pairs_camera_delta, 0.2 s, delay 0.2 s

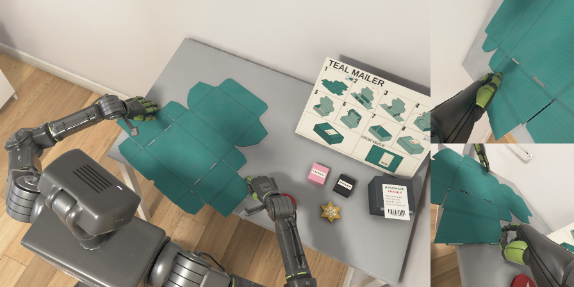R 137 175 1428, -4 40 91, -25 -89 38, 0, tips 33 78 94, 30 112 121, 6 40 64, -10 38 59, -22 37 55. L -297 -72 1552, -27 43 86, -70 52 -48, 31, tips 55 -104 74, 27 -145 94, 4 -155 99, -18 -145 98, -40 -123 85. Base. Camera 2136, 1 -48 -88

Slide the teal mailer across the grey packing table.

R: position x=+4 y=+9 z=-2 rotation rx=-0.6 ry=+0.1 rz=-0.2 thumb thumb_x=+0 thumb_y=+0 thumb_z=+0 index index_x=-1 index_y=-8 index_z=+3 middle middle_x=+0 middle_y=+0 middle_z=+0 ring ring_x=+0 ring_y=-1 ring_z=+1 little little_x=+0 little_y=+0 little_z=+0 | L: position x=-36 y=+46 z=-24 rotation rx=-0.6 ry=+0.9 rz=+2.2 grip=-2 thumb thumb_x=+0 thumb_y=+0 thumb_z=+0 index index_x=+0 index_y=+2 index_z=+3 middle middle_x=+0 middle_y=+2 middle_z=+3 ring ring_x=+0 ring_y=-1 ring_z=-1 little little_x=+0 little_y=+0 little_z=+1 | base forward=+0 left=+0 turn_left=+0.0
